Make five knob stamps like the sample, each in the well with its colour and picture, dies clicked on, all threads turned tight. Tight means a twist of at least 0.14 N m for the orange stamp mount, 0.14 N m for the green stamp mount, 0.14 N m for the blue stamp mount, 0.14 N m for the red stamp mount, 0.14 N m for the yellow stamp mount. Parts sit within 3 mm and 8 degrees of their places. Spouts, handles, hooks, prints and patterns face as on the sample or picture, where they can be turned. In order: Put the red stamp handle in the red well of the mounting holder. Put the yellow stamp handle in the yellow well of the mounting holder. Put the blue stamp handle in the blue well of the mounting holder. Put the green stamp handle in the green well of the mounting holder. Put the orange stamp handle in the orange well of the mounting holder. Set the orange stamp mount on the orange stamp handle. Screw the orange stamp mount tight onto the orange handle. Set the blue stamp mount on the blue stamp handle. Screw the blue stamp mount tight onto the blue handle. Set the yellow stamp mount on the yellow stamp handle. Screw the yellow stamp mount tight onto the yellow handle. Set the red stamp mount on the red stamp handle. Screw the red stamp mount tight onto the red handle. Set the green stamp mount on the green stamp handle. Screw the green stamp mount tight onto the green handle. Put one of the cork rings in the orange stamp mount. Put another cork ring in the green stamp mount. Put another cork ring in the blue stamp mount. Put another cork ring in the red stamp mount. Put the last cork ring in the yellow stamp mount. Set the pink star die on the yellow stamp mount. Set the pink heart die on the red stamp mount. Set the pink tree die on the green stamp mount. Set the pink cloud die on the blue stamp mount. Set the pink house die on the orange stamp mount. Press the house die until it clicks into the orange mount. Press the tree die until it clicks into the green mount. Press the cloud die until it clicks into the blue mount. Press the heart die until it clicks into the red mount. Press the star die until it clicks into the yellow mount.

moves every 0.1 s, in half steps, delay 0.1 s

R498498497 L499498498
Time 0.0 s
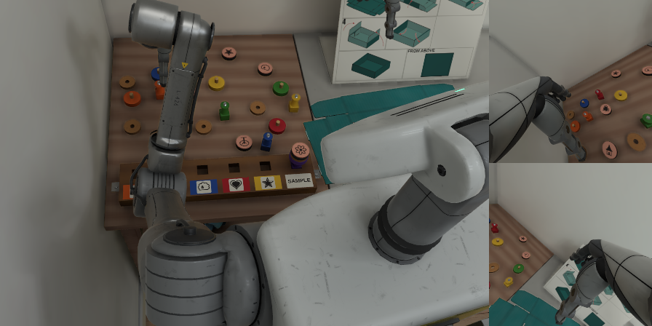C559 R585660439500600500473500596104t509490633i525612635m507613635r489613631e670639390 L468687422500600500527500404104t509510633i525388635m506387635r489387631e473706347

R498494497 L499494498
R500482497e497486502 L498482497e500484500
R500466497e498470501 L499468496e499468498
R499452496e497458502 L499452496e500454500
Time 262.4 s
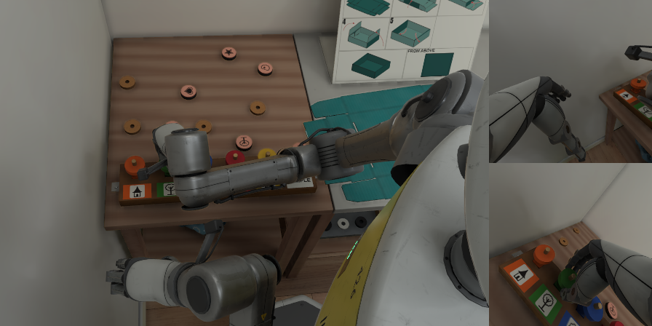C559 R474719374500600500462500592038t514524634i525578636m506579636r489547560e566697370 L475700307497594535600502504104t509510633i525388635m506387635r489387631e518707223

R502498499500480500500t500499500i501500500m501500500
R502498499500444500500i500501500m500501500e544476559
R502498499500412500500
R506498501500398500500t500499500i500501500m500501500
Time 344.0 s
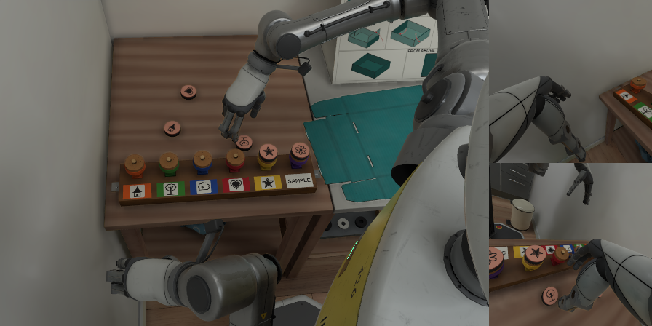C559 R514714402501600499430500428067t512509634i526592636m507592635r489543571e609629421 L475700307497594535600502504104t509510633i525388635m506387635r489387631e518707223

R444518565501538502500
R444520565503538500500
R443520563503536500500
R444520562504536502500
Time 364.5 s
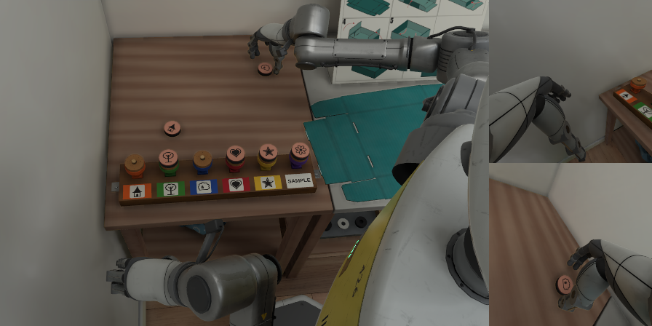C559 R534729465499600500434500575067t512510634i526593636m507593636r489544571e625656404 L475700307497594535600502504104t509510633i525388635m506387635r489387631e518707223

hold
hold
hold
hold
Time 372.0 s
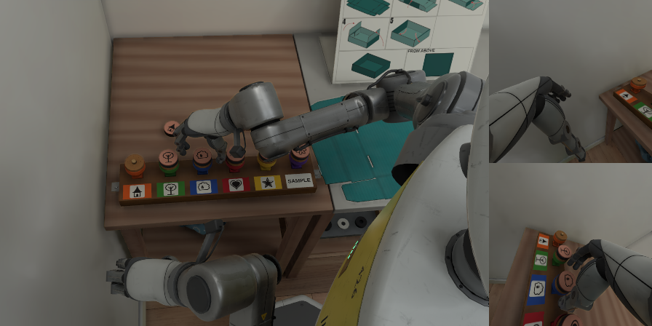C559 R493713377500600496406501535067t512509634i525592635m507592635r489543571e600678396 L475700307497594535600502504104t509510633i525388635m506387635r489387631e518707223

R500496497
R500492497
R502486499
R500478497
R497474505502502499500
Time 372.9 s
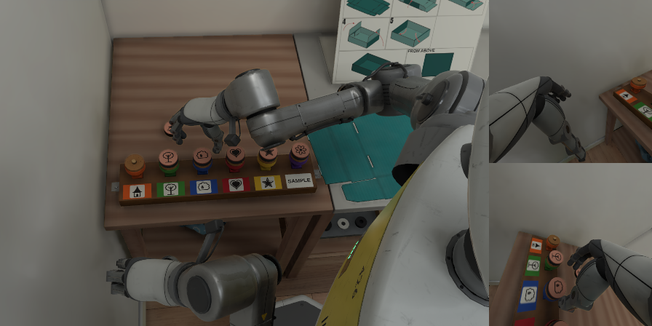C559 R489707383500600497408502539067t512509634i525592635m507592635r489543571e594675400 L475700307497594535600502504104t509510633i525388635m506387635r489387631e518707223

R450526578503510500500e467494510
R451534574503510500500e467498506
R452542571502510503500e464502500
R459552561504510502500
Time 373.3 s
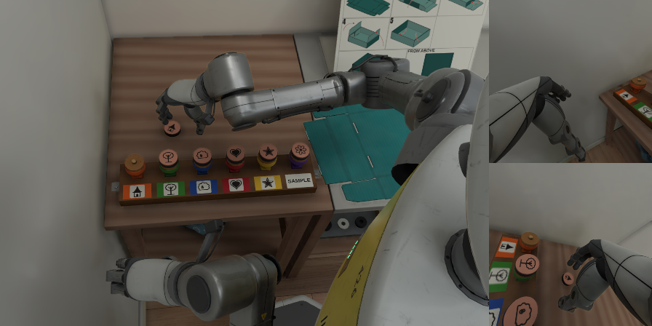C559 R478714400501600498411502546067t512509634i525592635m507592635r489543571e587675402 L475700307497594535600502504104t509510633i525388635m506387635r489387631e518707223

R467558549504510502500
R479556532504510502500
R490548516504510502500
R495534504503508500500
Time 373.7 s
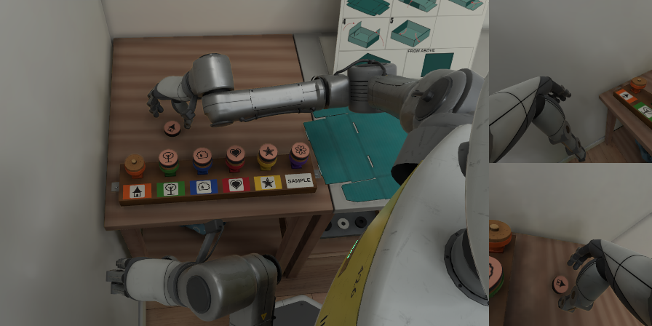C559 R472724409500600499414501551067t512509634i525592635m507592635r489543571e583677399 L475700307497594535600502504104t509510633i525388635m506387635r489387631e518707223

R499516498
hold
hold
R503512498501500502500t500501500i500499500m500498500
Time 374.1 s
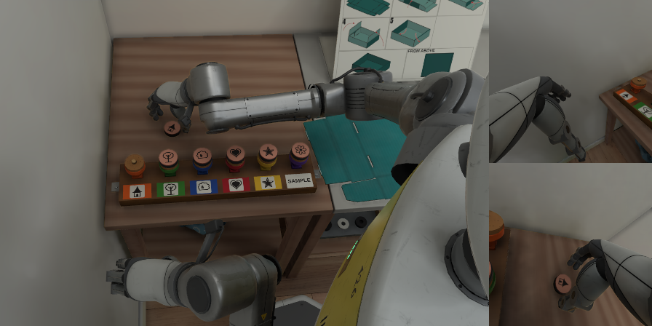C559 R472729410500600500416500554067t512509634i525592635m507592635r489543571e582680397 L475700307497594535600502504104t509510633i525388635m506387635r489387631e518707223

R504526499502500503500t501505500i500495500m500495500
R503532498t501508500i500492500m500491500
R502526499t502510500i500490500m500490500
R500514497t502511500i500489500m500489500
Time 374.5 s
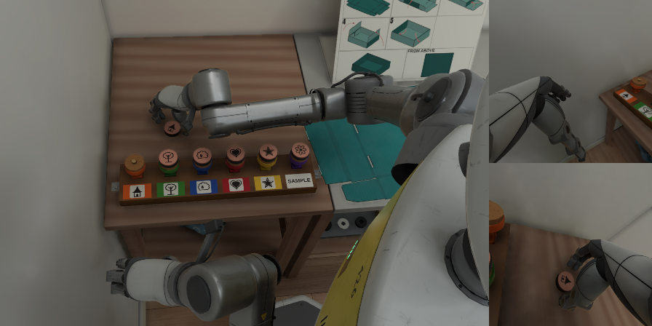C559 R472734410499600501416499554055t513515634i525586636m507586635r489543571e583682395 L475700307497594535600502504104t509510633i525388635m506387635r489387631e518707223

Rt502510500i500493500m500495500
Ri500495500m500495500
R500500500t500501500m500498500
R500490500t500506499i500495499m500495499r500500499
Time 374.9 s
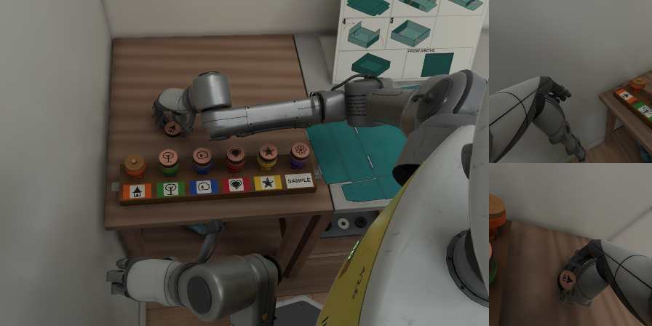C559 R472735410499600501416499554040t514521635i526577636m507577635r489543571e582682395 L475700307497594535600502504104t509510633i525388635m506387635r489387631e518707223

R500478497501498502500t501511498i499493499m500493498r500500497
R497460487501490502500t501513497
R492448473500482500500t501513498i499493499m499493499r500500497
R480440452500478500500t501513497m499492498r500500497
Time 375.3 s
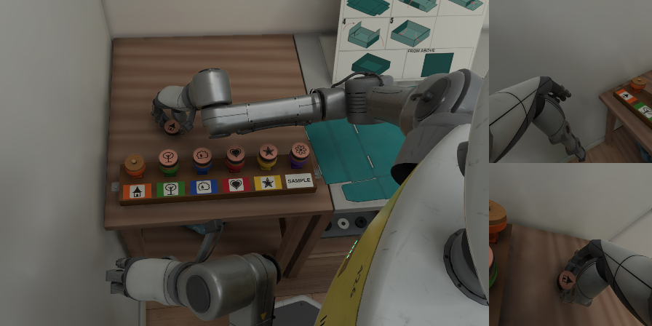C559 R472730409499600501414498550036t514523634i525575636m507575635r489543568e583679397 L475700307497594535600502504104t509510633i525388635m506387635r489387631e518707223

R472438435500476500500t501512498i500492498r500500497e469478522
R465442423499476498500t501513498m500493498r500500497e460482517
R464446419499476498500t500513498r500501497e453486512
R464450416499476498500t500513498i499494499r500501497
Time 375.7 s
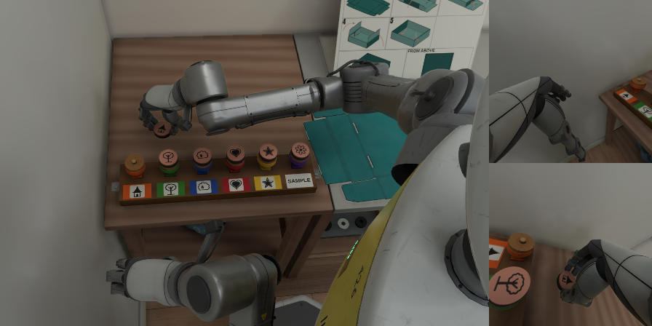C559 R467719398499600501407499537035t514522634i526574635m506574635r489543565e578677400 L475700307497594535600502504104t509510633i525388635m506387635r489387631e518707223

R466452418500476500500t501514497r500501497
R468456421499476498500t501514497r500501498
R470464430499476498500t500513498
R475478443499476498500t500513498r500502499
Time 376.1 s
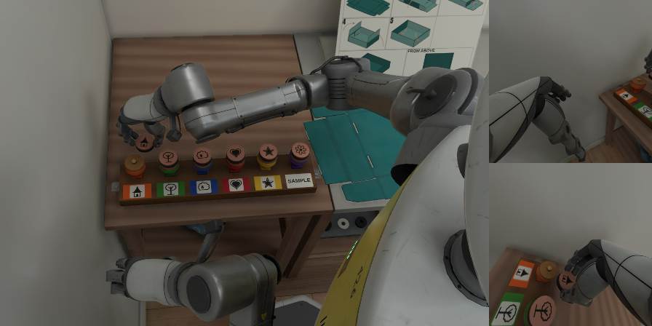C559 R458709379500600501402500519035t514523634i526574636m507574636r489545561e565674400 L475700307497594535600502504104t509510633i525388635m506387635r489387631e518707223

R482488458500478500500t500513498
R491494476t500513498
R498496491498496501500t500513497
Rt500513498
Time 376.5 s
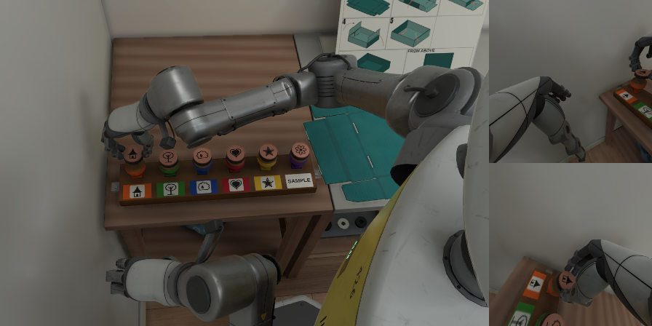C559 R455707372500600501400500507036t514522634i526574636m507574636r489547560e562673400 L475700307497594535600502504104t509510633i525388635m506387635r489387631e518707223

R502498499t500512498m500494498
R500500497500498500500t500513498
R499510498499496498500t500513498
R498518501496494498500t500513498
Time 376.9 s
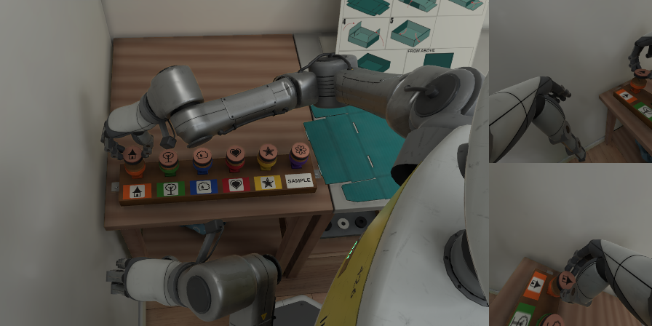C559 R455707372500600500400500506036t514522634i526574636m507574636r489547560e562673401 L475700307497594535600502504104t509510633i525388635m506387635r489387631e518707223

R498522501t500512498
R500520500t500511498i499495499
R500516497t500509498m500495498
R500514497t500509498i499496499
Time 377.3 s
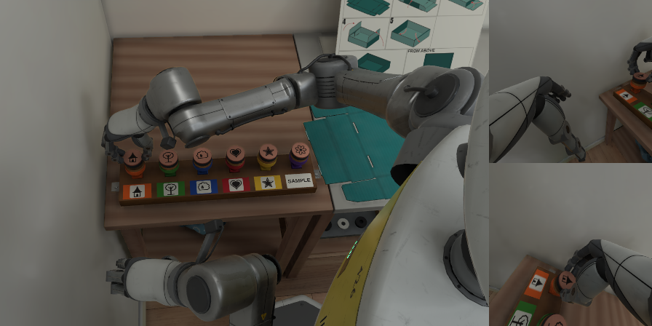C559 R455711373501600498400501504036t514522634i526574636m507574636r489547560e562674400 L475700307497594535600502504104t509510633i525388635m506387635r489387631e518707223

Rt500510498
R503502498t500513497i499494498m500494498
Rt500514497
Rt500514498
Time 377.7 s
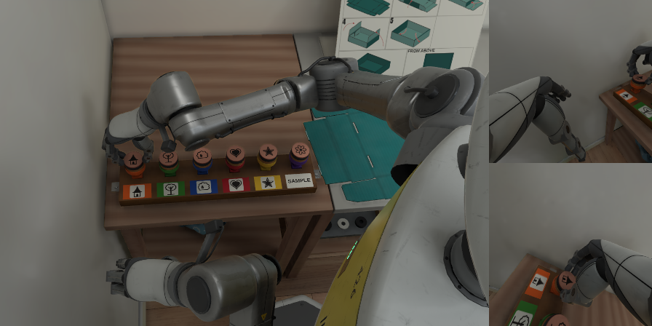C559 R455713372501600498400501504036t514522634i525574635m507574635r489547560e563675399 L475700307497594535600502504104t509510633i525388635m506387635r489387631e518707223

Rt500510498i499496499m500495498
Rt500503500i500498500m500498500
Rt500499500i500501500m500501500
hold
Ri500501500m500501500
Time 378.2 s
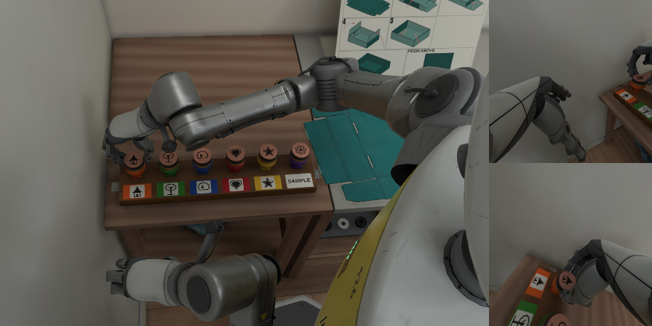C559 R455713373501600498400501504039t514520634i526575635m507575635r489547560e563675399 L475700307497594535600502504104t509510633i525388635m506387635r489387631e518707223

Rt500499500i500501500m500501500
Rt500497500i500503500m500503500
Rt499493500i500509500m500510500r500499503
Rt499492500i500511500m500511500r500499506
Rt499496500r500499506
Rt500499500r500499506
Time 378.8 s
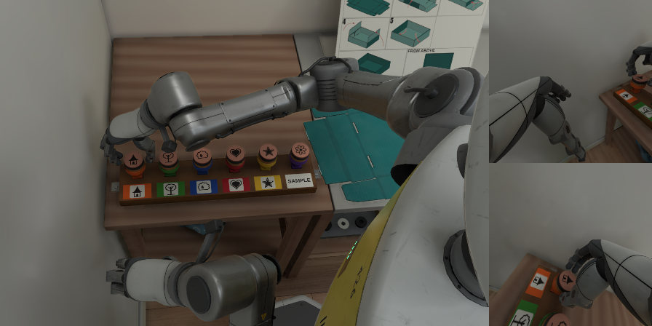C559 R455714373501600498400501504056t512513634i526585635m507586635r489546565e563675399 L475700307497594535600502504104t509510633i525388635m506387635r489387631e518707223

Rt500501500r500498505
Rt500501500
R500496497r500499502
hold
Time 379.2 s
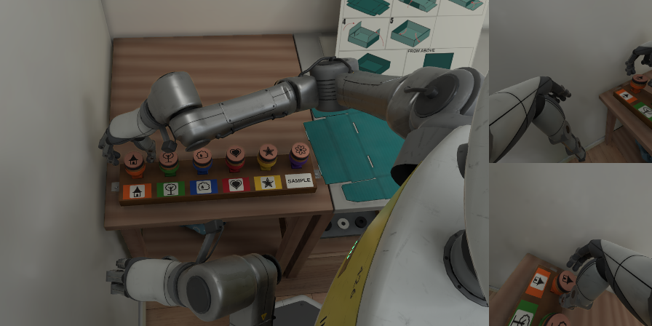C559 R455713373501600498400501504058t513514634i526587635m507588635r489544570e563675399 L475700307497594535600502504104t509510633i525388635m506387635r489387631e518707223

hold
R502496499
R502494499
R502490499
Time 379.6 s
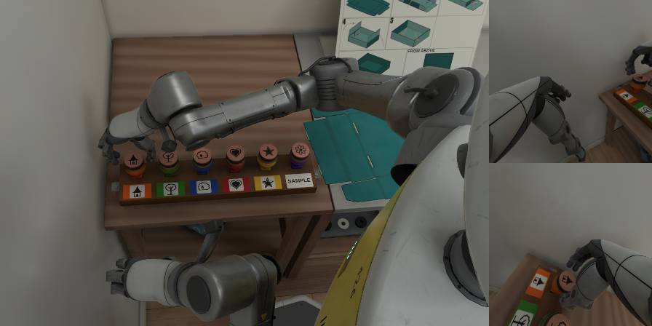C559 R455713373501600498400501504058t513514634i526587635m507588635r489543571e563675400 L475700307497594535600502504104t509510633i525388635m506387635r489387631e518707223

R500482497
R502474499
R517468502
R531468506
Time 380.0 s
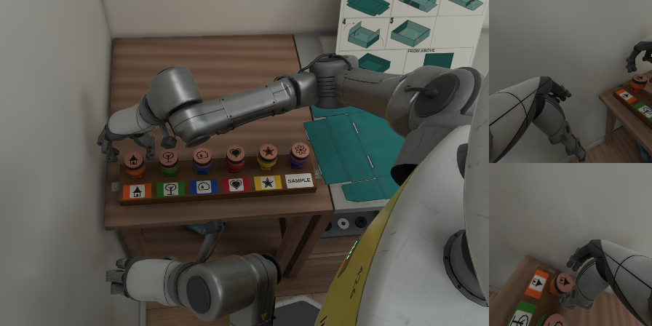C559 R456708373501600498400501504058t513514634i526587635m507588635r489543571e563673401 L475700307497594535600502504104t509510633i525388635m506387635r489387631e518707223

R537484509
R531500506
R518506504
R507502499
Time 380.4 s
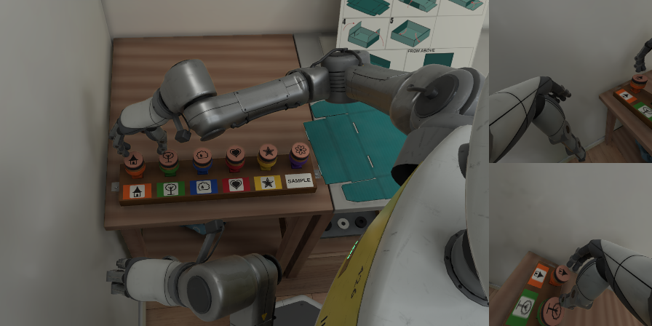C559 R462707375500600498400501504058t513514634i526587635m507588635r489543571e569672403 L475700307497594535600502504104t509510633i525388635m506387635r489387631e518707223

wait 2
R500498497
hold
Rt501503500i500504500
Rt504524501i501518499m500513502r500499507
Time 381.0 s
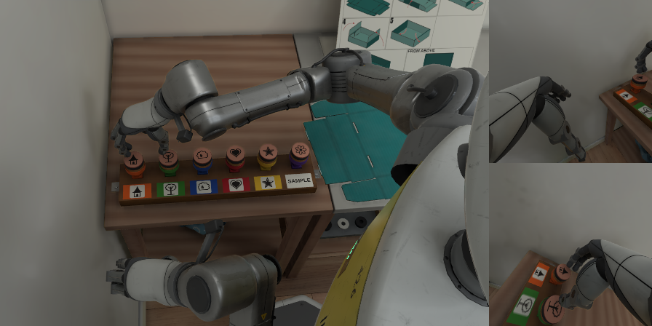C559 R462707375501600498400501504058t513514634i526587635m507588635r489543571e569672403 L475700307497594535600502504104t509510633i525388635m506387635r489387631e518707223

Rt509554493i502540491m499540499r498508536
Rt515576475i502551479m498563485r494553558
Rt514566468i502545473m498555479r491601535
Rt508538476i501527480m498531482r492599499
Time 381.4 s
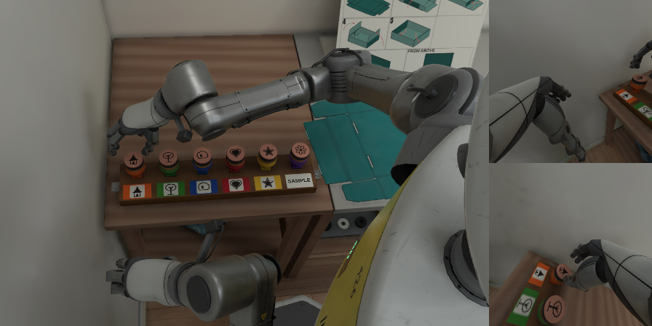C559 R462707375501600498400501504048t521563629i528627627m506628634r487553611e569672403 L475700307497594535600502504104t509510633i525388635m506387635r489387631e518707223

Rt503513489i501513488m499512490r499557479
Rt500502498i499500500m500502498
Rt499493501i493476520m499476514r502494504
Rt497478497i489444530m499425516r502454519
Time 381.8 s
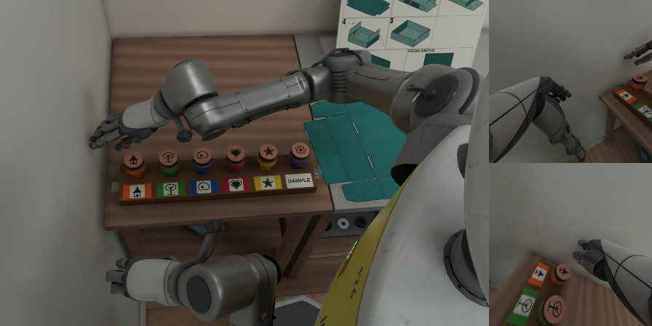C559 R462707375501600498400501504040t529600606i528652609m505660616r481650611e569672403 L475700307497594535600502504104t509510633i525388635m506387635r489387631e518707223

Rt494458486i492417521m501396480r506407499
Rt495457483i497428507m503419451r507408459
Rm502464456r505445443
Rt499488492i501481496m501493481r502485460
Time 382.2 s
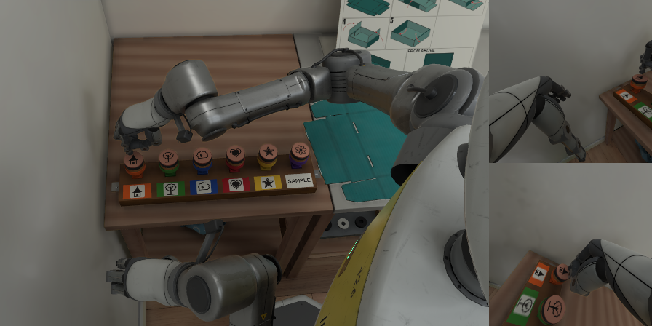C559 R462707375501600498400501504000t524562597i517572639m505554604r487558611e569672403 L475700307497594535600502504104t509510633i525388635m506387635r489387631e518707223

Rm500498493
Rt500497499i500497499m500500494
R495498497501500504500t500497498i500498500r500500499
R479500493500500513500
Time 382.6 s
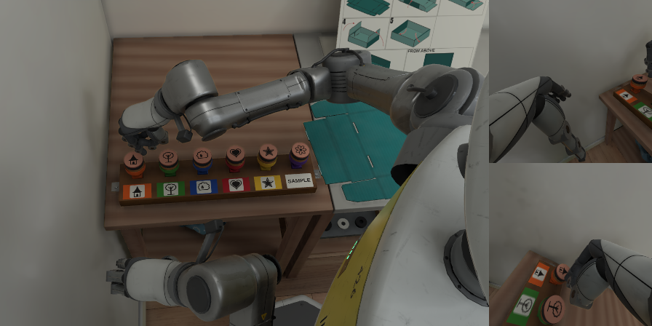C559 R462707375500600498400501504000t523550589i518553635m506547581r489543572e569672403 L475700307497594535600502504104t509510633i525388635m506387635r489387631e518707223

R473506491498500520500
R474512493495500522500
R483520495496500518500
R492530496
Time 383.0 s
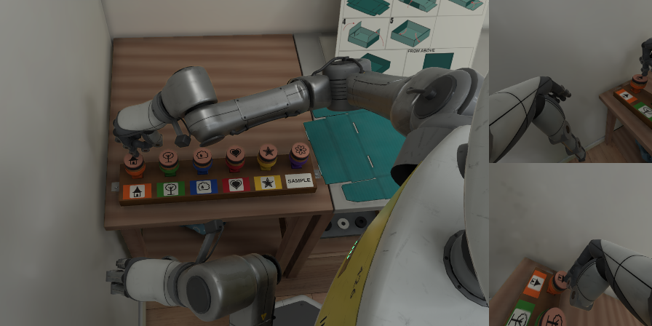C559 R457709374489599496401490504000t522548587i519551634m506547580r489543571e570676400 L475700307497594535600502504104t509510633i525388635m506387635r489387631e518707223

R500534497
R503536498
R504540499
R503542498
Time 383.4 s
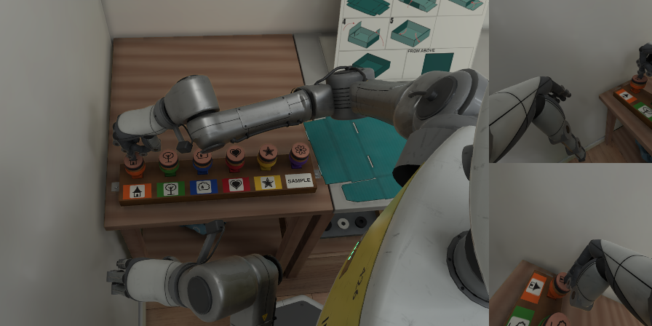C559 R455712373484599496401484504000t522547587i519549634m506547580r489543571e572679397 L476699306497594535600502504104t509510633i525388635m506387635r489387631e518707223

hold
hold
R506540498
R506534498
R506520498
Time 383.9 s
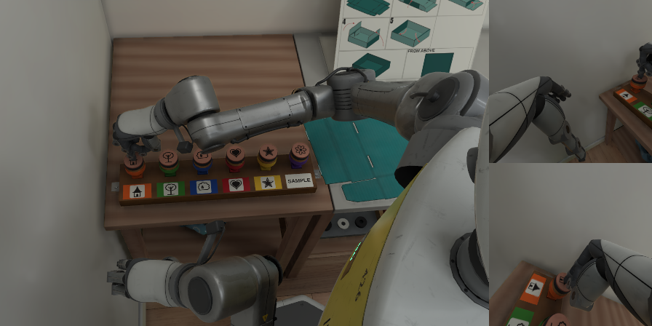C559 R455712373483598496402483504000t522547587i519549633m506547580r489543571e572679397 L476700306497594535600502504104t509510633i525388635m506387635r489387631e518707223

R505506496i499505502
R503494498
R516482498i499505502e507484515
R538474500e529480520
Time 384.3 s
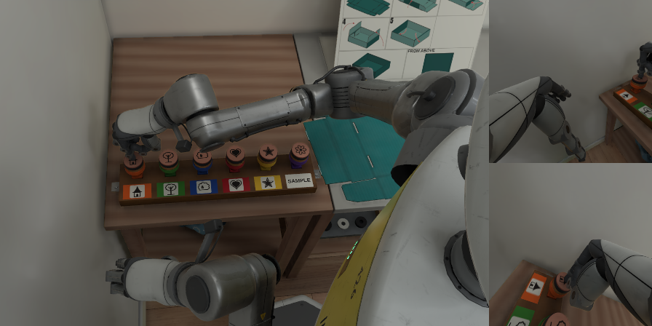C559 R456711373485599496401485504000t522548587i518553635m506547580r489543571e572678398 L475700307497594535600502504104t509510633i525388635m506387635r489387631e518707223

R562476504i500499500e553482519
R579488506
R576500506i500499500
R558512505i500499500
